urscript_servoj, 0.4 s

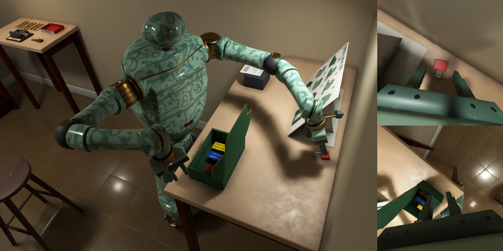R joints 130 61 -110 102 -96 99 -153, 484 -290 211, 5 24 -97, -31 -92 -25, 30. L joints 94 23 -89 54 94 -95 103, 694 261 65, 28 24 -93, 65 -76 0, 63. Torso joints 293. Base. Camera 993 -563 983, -60 40 -69, 64 76 -12
servoj([2.2645, 1.0596, -1.9280, 1.7843, -1.6679, 1.7295, -2.6721]) # right
rq_move(185) # right
servoj([1.6347, 0.4004, -1.5516, 0.9471, 1.6456, -1.6653, 1.7976]) # left
rq_move(108) # left
set_torso([0.293])
set_base([0.000, 0.000, 0.0000])

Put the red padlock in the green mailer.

servoj([1.5842, 0.3749, -1.5451, 0.8748, 1.5895, -1.5760, 1.6985]) # left
rq_move(115) # left
set_base([0.000, 0.000, -0.0002])
